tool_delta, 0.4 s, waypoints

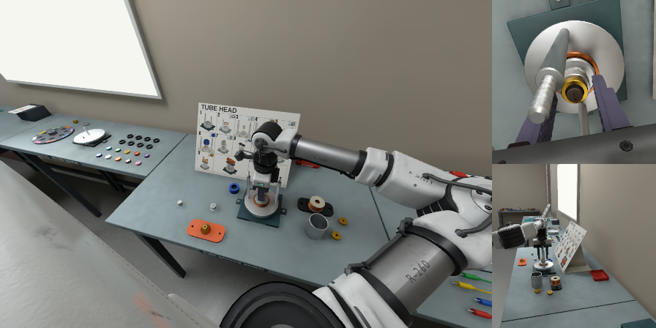R 55 455 351, 0 100 0, 25 0 97, 38. Base. Camera 544, 0 68 74, 100 0 0

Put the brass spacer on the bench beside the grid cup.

R500500499500500500482
